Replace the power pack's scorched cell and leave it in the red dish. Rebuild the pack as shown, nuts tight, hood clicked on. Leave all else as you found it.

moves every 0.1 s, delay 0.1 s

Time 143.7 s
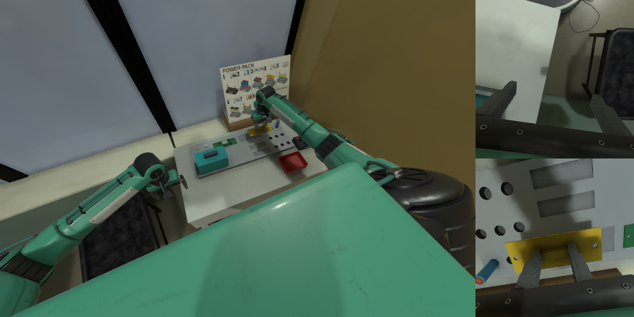C557 R527669413500600499407500464039e583615338 L430664318500600499408500460110e370615248

R470519502
R485514500
R495510499
R500507498
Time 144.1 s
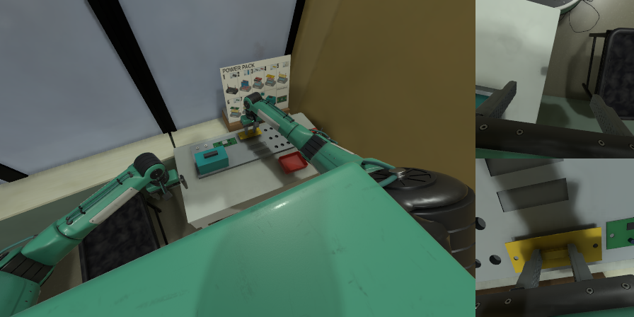C557 R519676414500600499407500464039e575617339 L430664318500600499408500460110e370615248

R500505499
R500502499
R500500499
hold
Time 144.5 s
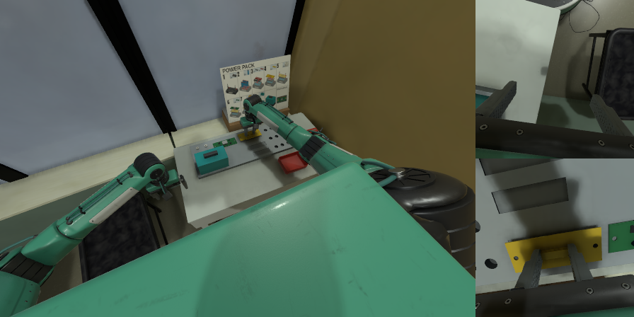C557 R519678414500600500407500464039e574617339 L430664318500600499408500460110e370615248

hold
hold
hold
R501499499
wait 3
R500503501500499500500
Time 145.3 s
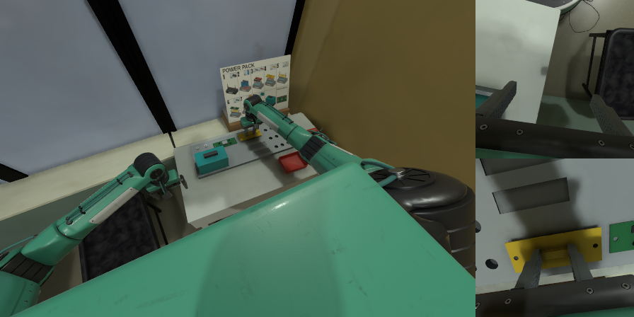C557 R519678414500600500407500464039e574617339 L430664318500600499408500460110e370615248

R500508502
R500509501
R499507500
R500504499
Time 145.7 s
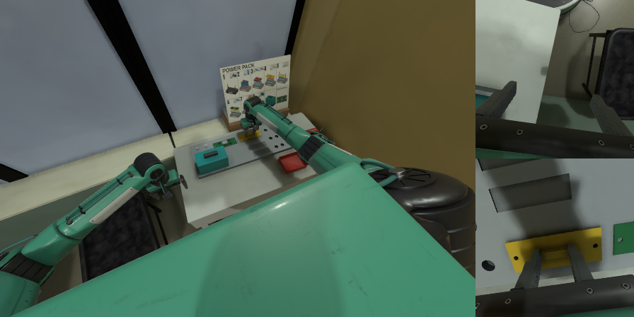C557 R519681415500600499407500464039e573618339 L430664318500600499408500460110e370615248

hold
hold
R500499499500500500514
hold
